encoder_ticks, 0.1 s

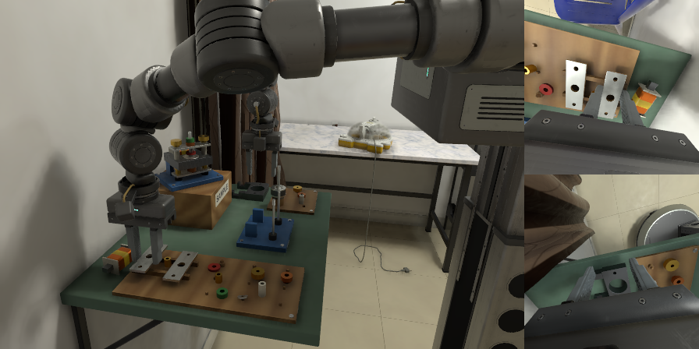R joints 94 33 -123 109 -60 -7 79, 466 -255 51, 0 0 -100, -99 10 0, 62. L joints 88 13 -122 57 -61 15 43, 637 214 41, 0 0 -100, 99 -10 0, 32. Torso joints 807. Base. Camera 365 804 435, 9 -93 -35, -99 -10 2
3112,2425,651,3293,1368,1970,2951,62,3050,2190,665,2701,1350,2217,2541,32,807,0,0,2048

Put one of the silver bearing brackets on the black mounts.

3112,2426,651,3294,1368,1969,2952,62,3089,2218,701,2805,1313,2186,2594,23,807,0,0,2048
